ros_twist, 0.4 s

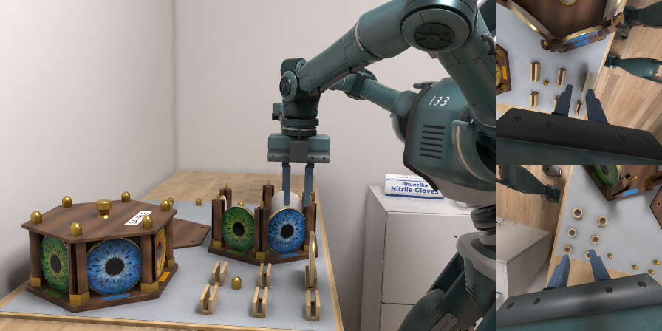R 388 -292 205, -1 1 -100, 90 44 0, 36. L 405 157 162, 0 0 -100, -100 6 0, 26. Base. Camera 467 1045 373, 3 -99 -17, -100 -4 1

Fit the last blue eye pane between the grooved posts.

right_twist: {linear: {x: 0.000, y: 0.000, z: 0.000}, angular: {x: 0.00, y: 0.00, z: 0.00}}
right_gripper: {position: 0.036}
left_twist: {linear: {x: -0.061, y: 0.072, z: -0.054}, angular: {x: -0.02, y: 0.00, z: -0.02}}
left_gripper: {position: 0.026}
cmd_vel: {linear: {x: 0.000, y: 0.000}, angular: {z: 0.000}}
